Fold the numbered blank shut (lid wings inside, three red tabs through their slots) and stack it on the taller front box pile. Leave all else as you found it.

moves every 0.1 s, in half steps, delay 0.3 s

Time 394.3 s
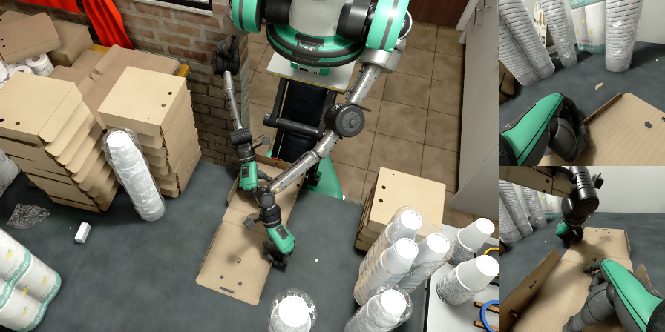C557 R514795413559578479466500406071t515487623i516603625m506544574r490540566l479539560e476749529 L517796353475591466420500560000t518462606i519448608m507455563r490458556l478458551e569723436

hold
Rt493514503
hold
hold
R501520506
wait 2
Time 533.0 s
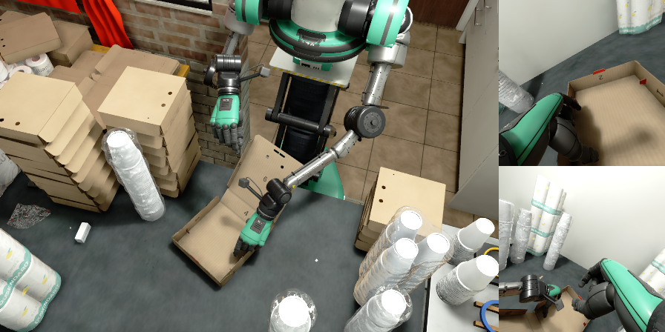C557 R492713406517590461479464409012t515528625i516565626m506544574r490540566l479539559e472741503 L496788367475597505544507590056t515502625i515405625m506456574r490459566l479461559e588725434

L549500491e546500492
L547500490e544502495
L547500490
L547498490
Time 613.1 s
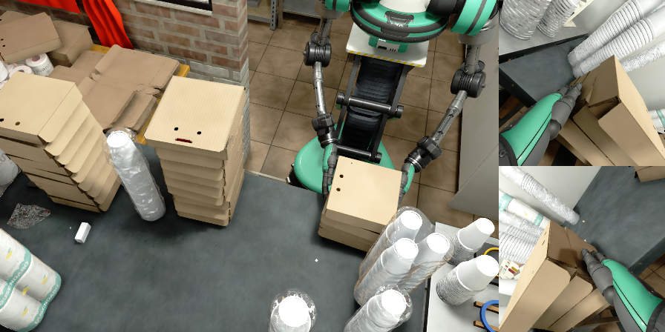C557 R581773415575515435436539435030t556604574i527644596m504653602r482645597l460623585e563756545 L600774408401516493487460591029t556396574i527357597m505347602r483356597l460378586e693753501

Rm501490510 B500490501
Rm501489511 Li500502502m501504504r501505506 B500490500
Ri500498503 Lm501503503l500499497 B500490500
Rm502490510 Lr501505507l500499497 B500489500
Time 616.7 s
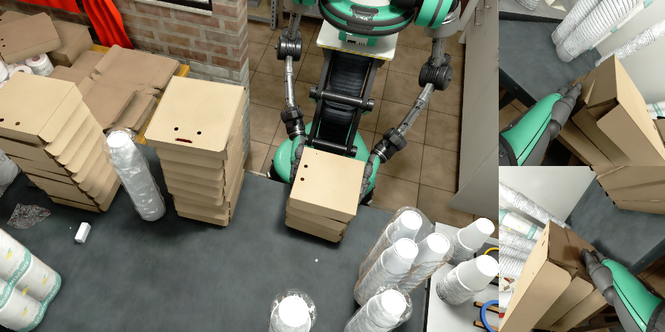C557 R555773423575515436436539434029t555604574i527644596m504653602r482644598l460623585e537756554 L575774417402516493487460591029t556396574i527357597m504347602r483355597l460378586e667753510

Ri499497504r500497503 Lm501506507r500504504l499497494 B500495500
Rr500497503 Li501501502l499497494 B500494500
Ri500498503m501490510r500497503 Ll500498497 B500492500
Ri500498502r500498503 Li501502503m501507508r500505506l500500499 B500491500
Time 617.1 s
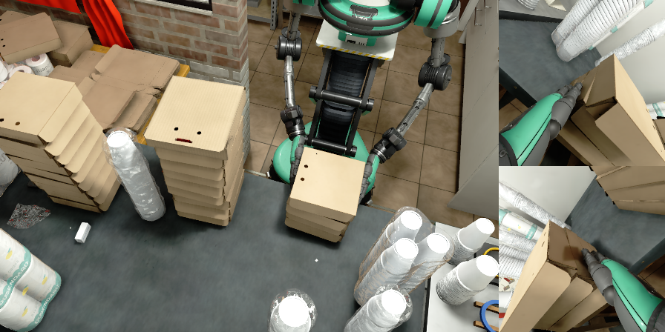C557 R554773424575515436436539434029t556604574i527644597m504652603r482643598l460623585e536756554 L574774417401516493487460591030t556396574i526356596m504346601r482354596l460375583e666753510

Li501501501l500500501 B500490500
Ri499498502r500497504 Li501502502 B500489500
Rm501490510r500498502 Li501502502m501507507l500501501 B500489500
Ri499497503m501491510r500499501 Li501503503 B500489500
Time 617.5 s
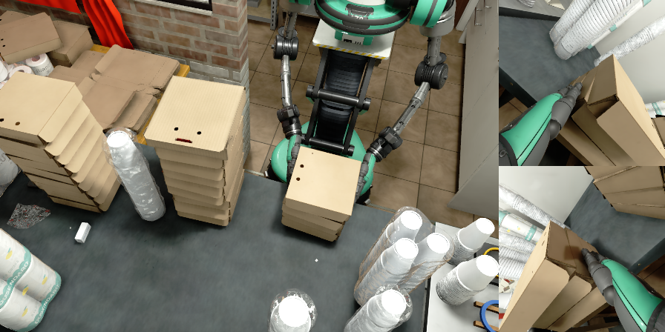C557 R551773425575515436436540434029t556604574i527644597m504653603r482644598l460623585e533756555 L571774418402516493487460591030t556396574i527356596m504346601r482354596l460376584e663753511

Rm501491509 Li501501501 B500490500
Lm501507507 B500490500
Ri499496505 B500491501
Rr501499502 Li500500499 B500492501
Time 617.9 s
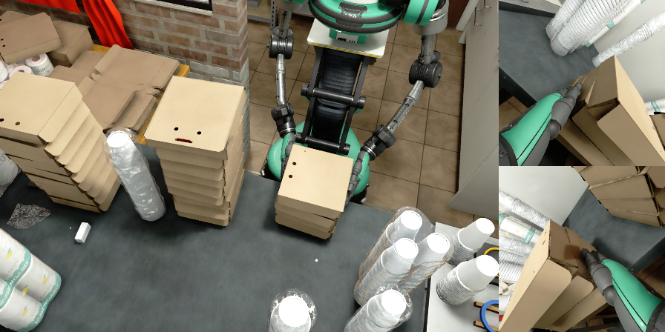C557 R546773426575515436436540434030t556604574i527645595m504653602r482644598l460623585e528756556 L566774420402516493487460591029t556396574i527358599m504347602r482355597l460376584e658753513

Rm502491509 Li500500499 B500492500
Li500500498 B500493500
Rr500499501 Li501499497 B500494500
Rr500500501 Li501498496 B500495500
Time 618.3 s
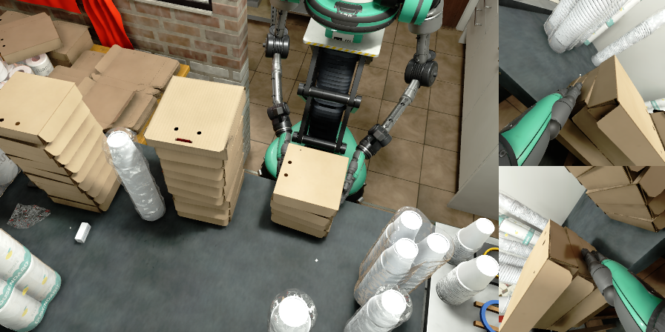C557 R543773427575515436436540434030t556604574i527645596m504653602r482645598l460623585e525756557 L562774421402516493487460591029t556396574i527358598m504347602r482355597l460376584e655753514

Li501498495 B500496500
Li501497494
Rm501490510r500498502 Li501498494 B500498500
Rr500499501 Li501499497 B500494500
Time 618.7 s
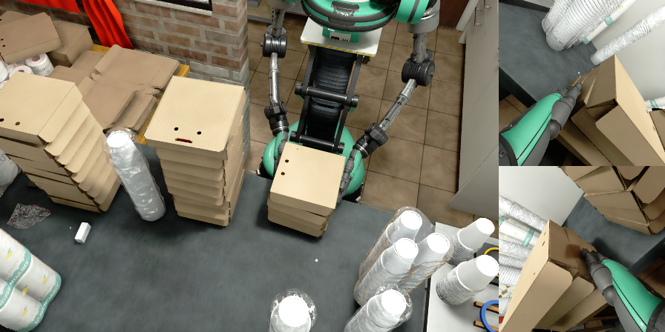C557 R541773428575515436436540434030t556604574i527644597m505654602r483646597l460623585e523756558 L560774421402516493487460591030t556396574i527355596m504347602r482355597l460376584e653753515

Ri499497502r500498502 Li500501502m502507508r500505504l501501501 B500492500
Rr500499500 Li499502504
Rm500490509 Li499502504m502508509r500506505
Ri499497503 Lr500504505
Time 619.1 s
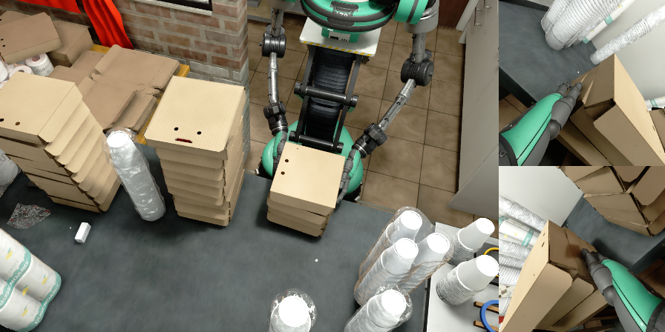C557 R539773429575515436436540434029t556604574i527642598m505653602r483645598l460623585e521756558 L559774422401516493487460591031t556396574i528354591m504346601r482354596l460376584e651753515

Rm500491509r499500499 Li499501503r500503504
Rm500490510 Lr500504505
Rr500500498 Li499503504r500506507l500501502
Rm501491509r500500498 Li499502503l500502502
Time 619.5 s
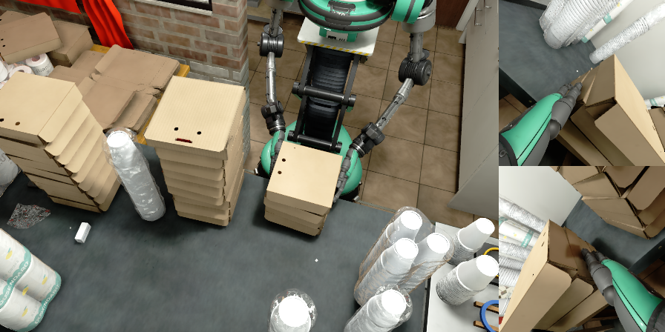C557 R539773429575515436436540434028t556604574i526642598m504653602r482644599l460623585e521756559 L558774422402516493487460591031t556396574i527354594m504346601r482354596l460377584e651753515

Rr500501497 Ll500502502
Rr500502496 Ll500501500
Ri499498503r500502495 Li499503503m502507507l500501501
Rm501491509r499503494 Li499503504
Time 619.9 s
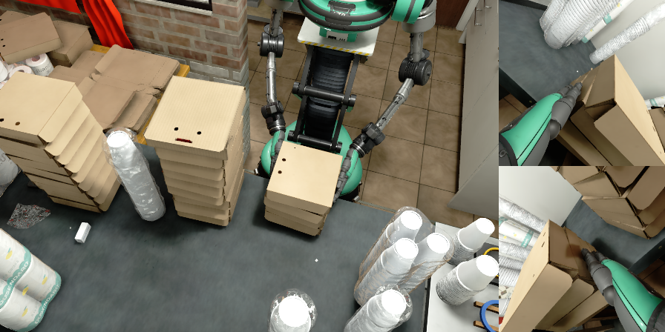C557 R538773429575515436436540434028t556604574i526642598m504653602r482644598l460623585e521756559 L558774422402516493487460591030t556396574i527355595m504347602r482355597l460377585e651753515

Ri500498502r499503493 Li500503503r501505506
Ri500499501r499500500 Li500502502r501505505l500501501
Rm500490511r501498503 Li500503503
Rr501498504 Lr501504504l500499500
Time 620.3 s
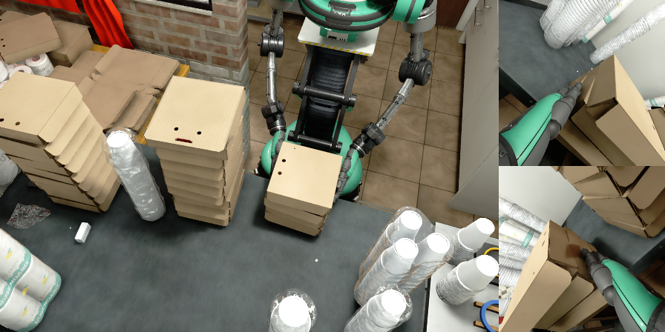C557 R539773429575515436436540434030t556604574i527643597m505654601r482647592l460623585e521756559 L558774422402516493487460591030t556396574i527355596m504347602r482355598l460378586e651753515

Rm500489512r501498504 Li500502501l500499499
Ri499497504
R510502493m500488512 L484500501i499502500m502505505
R504502491m500488512r500498503 L478500499r501503503
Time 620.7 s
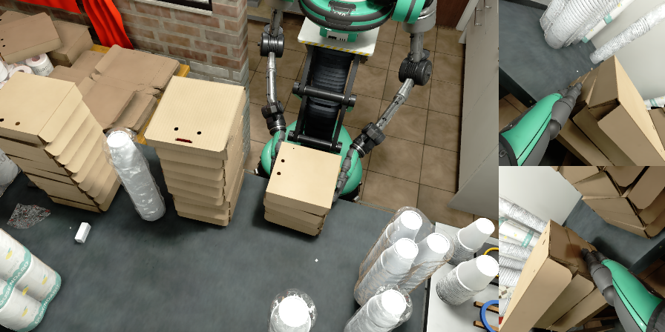C557 R539773429575515436436540434031t556604574i527644595m504655600r482647595l460623585e521756559 L558774422402516493487460591028t556396574i527357598m504348603r482356599l460377586e651753515

R498502489r500498502 L475500497i499501499
R497502488m500488512r501498502 L471500496i500503501
R493502485r501495505 L469502495i500503501
R492502484i500498502r501499501 L468500493i500502501m502506506r500504505
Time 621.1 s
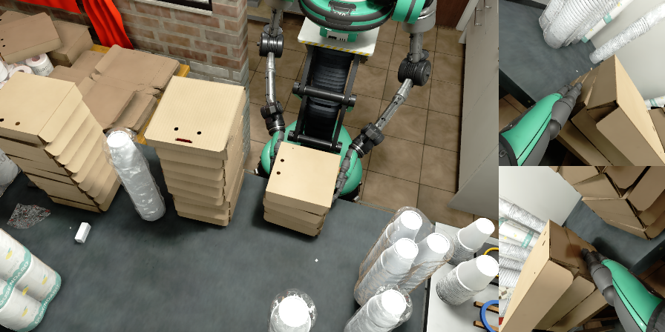C557 R537773428575515436436540434030t556604574i527644597m504654601r482646597l460623585e519756558 L557773421401516493487460591029t556396574i526357596m505347602r483355597l460377585e649753515

R493502482 L466500492i500502502
R491502481r500500499 L466500492r500505505
R493502480m500490509r500500498 L467500488r500505505
R492504477r500500498 L466500485i501502503m501507507r500505505
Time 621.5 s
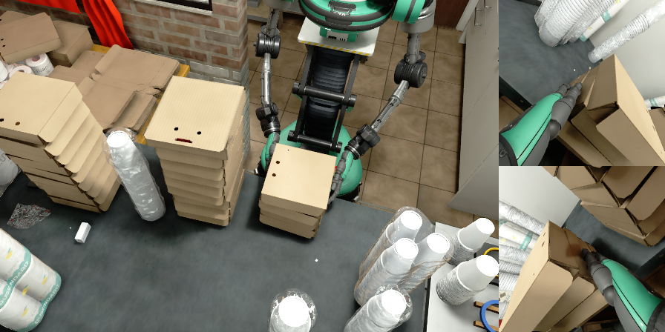C557 R533773426575515436436540434028t556604574i527643598m504652603r482644599l460623585e515755556 L552773420402516493487460591029t556396574i526357595m505346601r483354596l460377584e645754513

R495504474r500500498 L469502482i501502504m501507508r500505506
R497502470i500499501m500491509r500500497 L470502480
R498502469 L471502479l500501501
R499504472r500500497 L474502478i500504505
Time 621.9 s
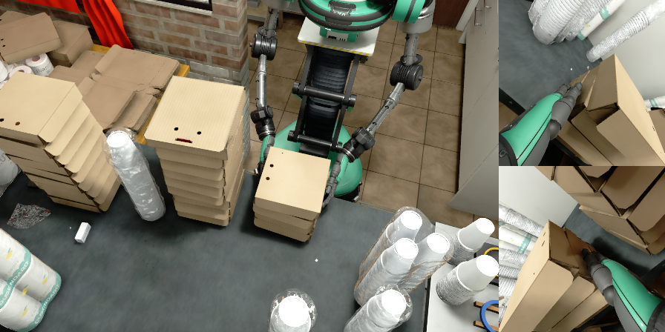C557 R528774422575515436436540434029t556604574i527643597m504652603r482644599l460623585e512753552 L548773416402516493487460591029t556396574i527357595m505346601r483355597l460377585e641753509

R500504473r501500498 L475502479i500504506r499505506l499501501
R500504473r500500498 L477502481i500503504m501507507r499505505l499501501
R502506474r500499502 L477504483i500502503r499504504l499500500
R505506476i499497503 L479504485l500499500
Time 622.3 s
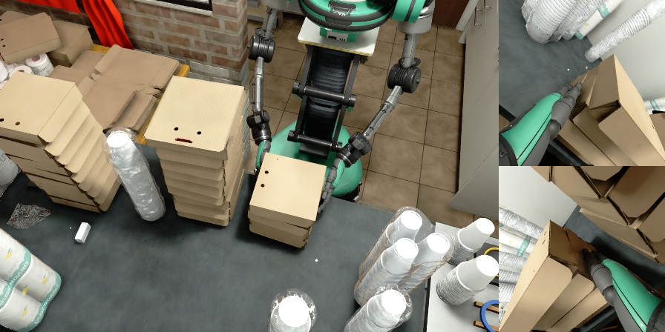C557 R525774417575514436436540434030t556604574i527644596m504654601r482645595l460623585e509752547 L545774411401516493487460591029t556396574i527357597m505347602r483355598l460378585e637752504

R507508480i499497504r500500503 L482506487r500505504
R507510483m500489511 L483506490i501502502
Ri499497504r500499502 L485506494i501501502
R512504491i499497503r500499502 Lm501506506r500506506
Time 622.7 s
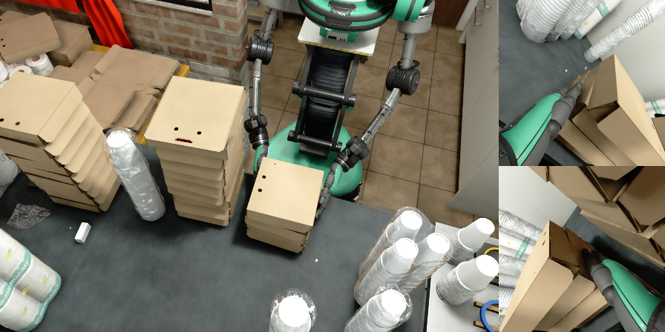C557 R523774414576514436436540434030t556604574i527644596m504654601r482645596l460623585e508750543 L543774407401515493487460591029t556396574i527356597m504347602r482355598l459377585e635750500

Ri499497503
Rr500499502 Li499503503
Rm501489511 Li499503504
R511504496r500499501 L494502501i499503503
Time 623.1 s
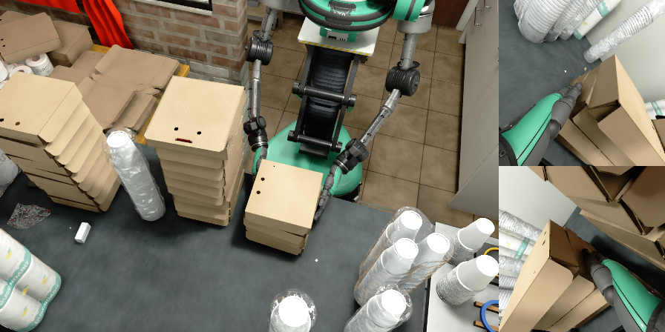C557 R523775413575514436436539434030t556604574i527644597m504654601r482646597l460623585e508749541 L543775406402516493487461591029t556396574i528356597m505347603r483356598l460377585e635750499

R504502498i500497503 L502502497i499502502m500505506r500505506
R500500500 L509502494i498503503r500505506
R499498504r500499501 L516500492i499501500m500503504
R504492518i500501500r500500499 L522488504i499499499m501503504r500502502
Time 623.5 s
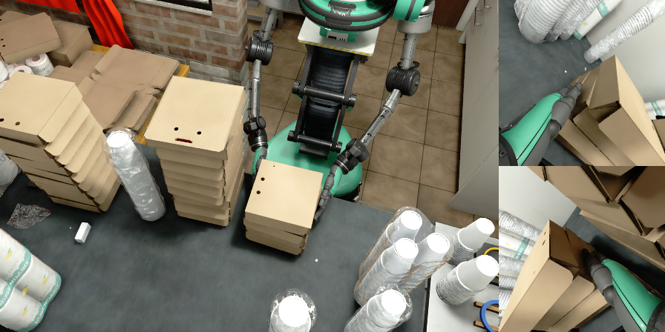C557 R522775413576514436437540434028t556604574i526643598m504652603r482645598l460623585e507749542 L543775406401515493487460591028t556396574i527358598m505349604r483357599l460377585e636749499

R510482534i500502498r500500499 L529470524i500498497m501504504r500500501
R515466543501498498500i500502498m500494505r500501499 L536456542m501502502
R515446543504500498500i500502497 L539448551i501499499m501501500r500498498
R516434542507502498500i500503497m501499501 L542444554
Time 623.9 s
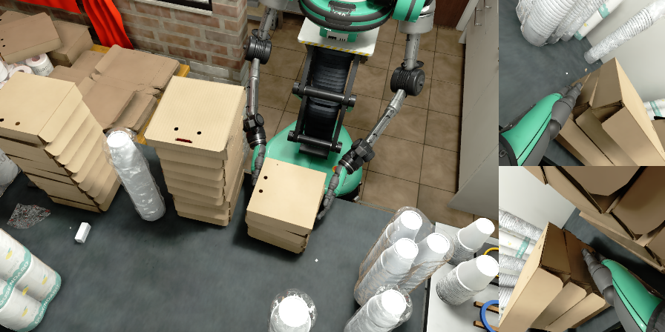C557 R522772417577514438438540433025t556604574i527643598m504646610r482644598l460623585e506750546 L548772408401515495489459591027t556396574i526358598m504351607r482359602l460377585e641750501

R516430542508502499500m501506495 L542444554m500496496r500497496
R518428543508504499500m500505496 L536442552503502500500m499495494r500496495
R520422547508508496500i501501498m500508492 L526436552508502499500m499496495
R525420551508510496500i500500499m500506493e507504545 L521432553511502498500
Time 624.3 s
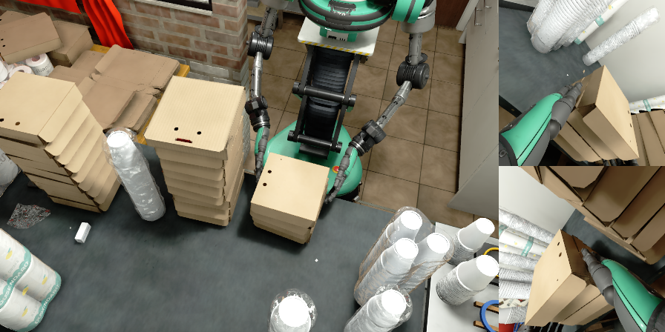C557 R526759427576516437438544436025t556604574i526644597m505644611r482645597l460623585e510754556 L556760420401515495489460591027t556396574i527356597m505351607r482359602l460377585e649753512

R529418551508510499500i500499500e496502539 L519430551512502497500
R541424555508508499500e507504535 L518430550512502497500
R552434558e511504535 L519430549511502496500e524496515
R542458541503502500500e505502531 L516452536508502496500
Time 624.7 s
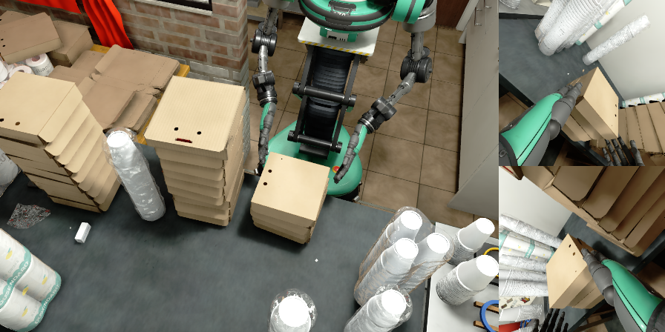C557 R530742438572519433434549443029t556604574i527644596m505652603r482645597l460623585e512755562 L561745432401517496489454588029t556396574i527357597m504347602r482358601l460377585e653753519

R521484515e499500522 L509480514
hold
L499504494502502501500
hold
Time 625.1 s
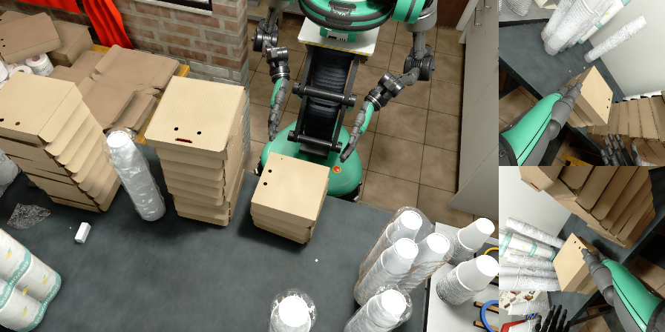C557 R538732448570520431432550446029t556604574i527643596m505653602r482645597l460623585e514755564 L564735440402519497487449585029t556396574i527357597m504347602r483358601l460377585e655753520

hold
hold
hold
hold
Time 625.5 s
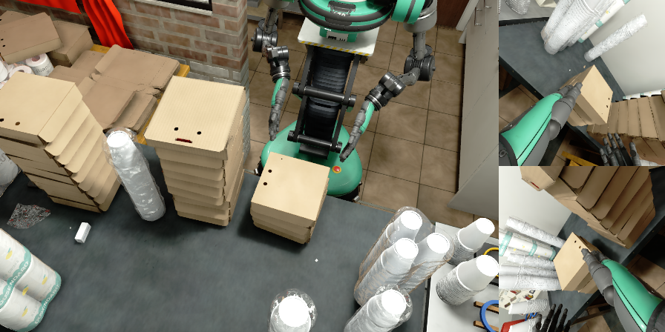C557 R538732447570520432433551446029t556604574i527643596m505653602r482645597l460623585e514755564 L564735440402519498488448585029t556396574i527357597m504347602r483358601l460377585e655753520

R505502496 L501502496
L502502497
R505502496
hold
hold
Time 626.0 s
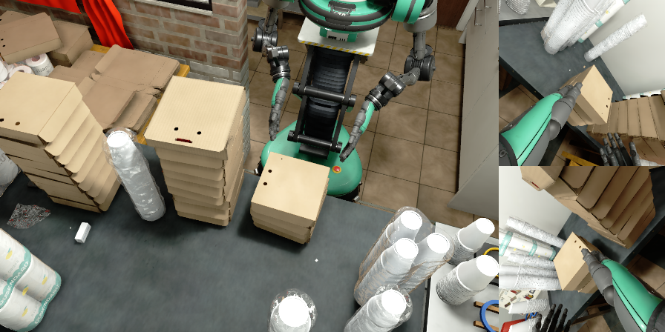C557 R538732447570520432433551446029t556604574i527643596m505653602r482645597l460623585e514755564 L564735440402519498488448585029t556396574i527357597m504347602r483358601l460377585e655753519

L482534521495504504500
L464564548487506508500
L457578562486506509500
L455578561486506509500
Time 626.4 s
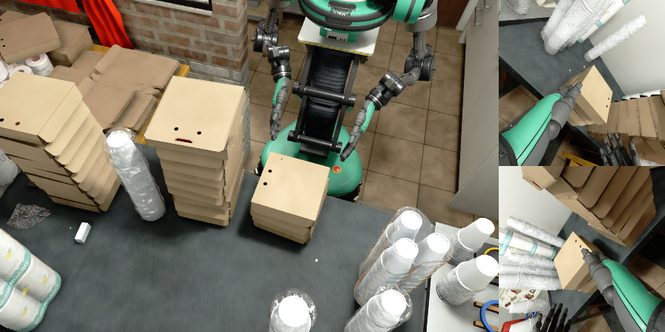C557 R538732447570520432433551446029t556604574i527643596m505653602r482645597l460623585e514755564 L564735440402519498489449585029t556396574i527357597m504347602r483358601l460377585e656753522

L455588541491502506500
L453596520495498504500
L453600510496494502500
L454596508
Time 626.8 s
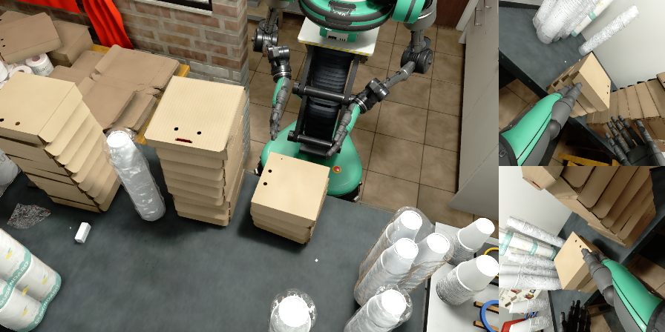C557 R538732448570520432433550446029t556604574i527643596m505653602r482645597l460623585e514755564 L554750453401513502496458591029t556396574i527357597m504347602r483358601l460377585e655753535

L462570492499496502500
L470544470500498500500
L477524463
L482512467
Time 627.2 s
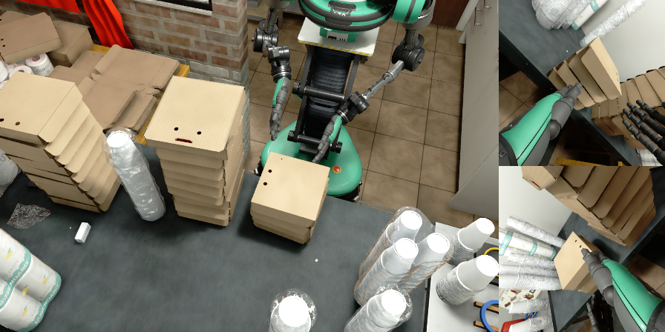C557 R538732447570520432433551446029t556604574i527643596m505653602r482645597l460623585e514755564 L544770455401511499494460591029t556396574i527357597m504347602r483358601l460377585e647755537

L485506474
L485504477
L485504477
L485502474
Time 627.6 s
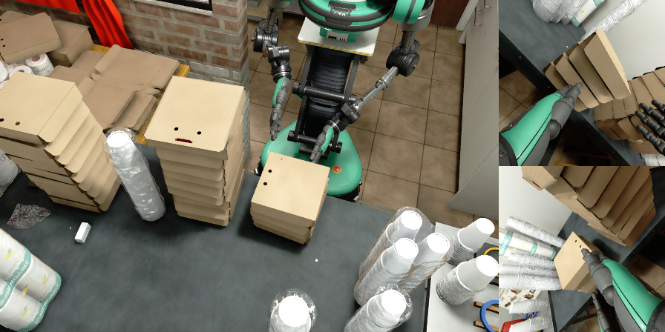C557 R538732447570520432433551446029t556604574i527643596m505653602r482645597l460623585e514755564 L539774449401511498494460592029t556396574i527357597m504347602r483358601l460377585e643756531

L485504474m500500501e493500490
L485504474m501500500e493500490
L486504475e491500496
L485504477m500500499
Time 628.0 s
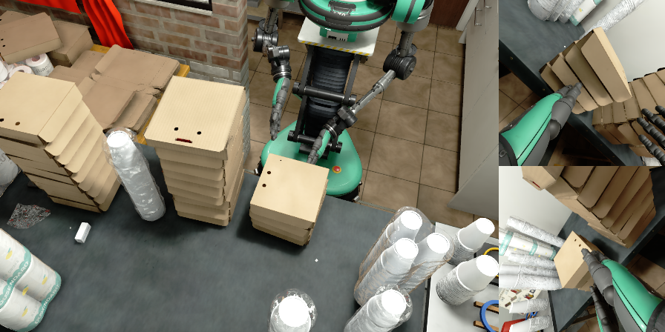C557 R538732448570520432433550446029t556604574i527643596m505653602r482645597l460623585e514755564 L536773444401511498493460591029t556396574i527357597m504347602r483358601l460377585e639756526

L485504477
L487504478
L496504489
L505504504
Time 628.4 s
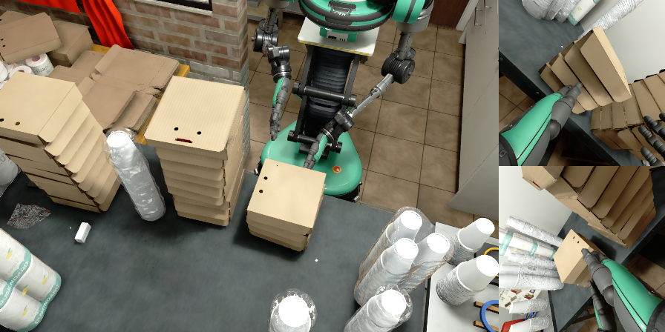C557 R538732447570520432433550446029t556604574i527643596m505653602r482645597l460623585e514755564 L533773439401511498493460591029t556396574i527357597m505347602r483358601l460377585e636756522

L518504523m500500501
L528498536
L544478542503502500500e555498550
L555454540506504499500e576492539
